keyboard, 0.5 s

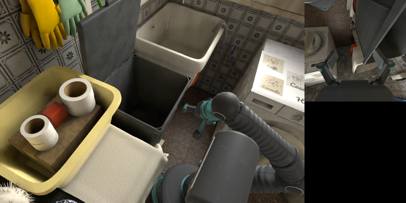R 226 629 430, -8 89 44, -91 -24 33, 96. Camera 1066, 6 79 62, 100 -8 0

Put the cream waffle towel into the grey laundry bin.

> a52 r2 s29 k15 e3 j5
